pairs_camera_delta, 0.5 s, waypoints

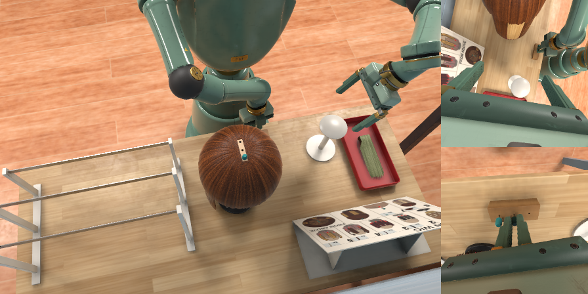R 130 -58 1299, 7 59 80, 93 -34 17, 11. L 340 -102 937, -49 47 74, -20 -88 43, 110. Base. Camera 1205, 0 -43 -90

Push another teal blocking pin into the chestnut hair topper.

R: position x=+0 y=-9 z=-22 grip=-11 | L: position x=-1 y=+0 z=+0 | base forward=+0 left=+0 turn_left=+0.0
